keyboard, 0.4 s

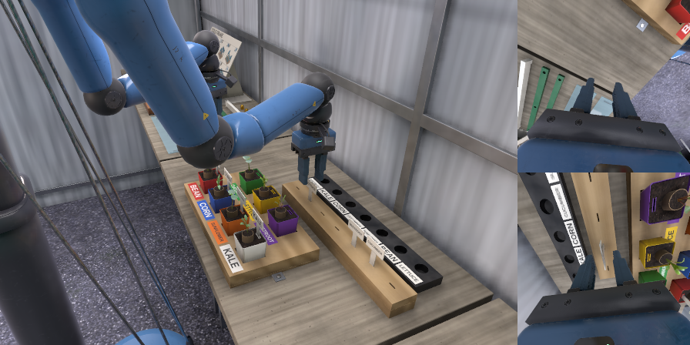R 126 495 829, 0 100 -1, -92 0 -40, 35. L -150 455 1118, 0 100 0, -73 0 -68, 35. Base. Camera 1457, -1 50 86, 100 1 0

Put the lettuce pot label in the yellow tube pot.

R> f17 x24
